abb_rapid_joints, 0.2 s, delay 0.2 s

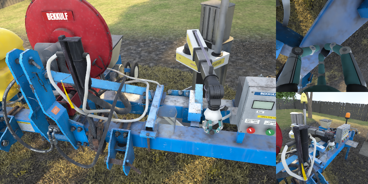R joints -55 143 143 0 -82 1, 483 623 38, 7 11 -99, 58 81 14, 20, tips 0 -16 144, 17 6 145, -18 8 146. Torso joints 472. Camera 1194 1147 925, -38 -72 -58, -85 52 -9
MoveAbsJ [-55.1,142.5,142.5,0.3,-82.2,0.5], vmax, fine, tool0;
g_MoveTo 19.5;
Set_thumb [0.0,-16.0,144.1];
Set_index [16.8,6.1,145.1];
Set_middle [-17.7,7.7,145.7];
Set_torso [471.6];

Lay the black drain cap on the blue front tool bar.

MoveAbsJ [-55.1,141.9,141.9,0.3,-81.8,0.5], vmax, fine, tool0;
g_MoveTo 4.3;
Set_thumb [0.0,-15.2,143.9];
Set_index [10.5,6.2,142.9];
Set_middle [-10.7,6.1,143.6];
Set_torso [450.1];
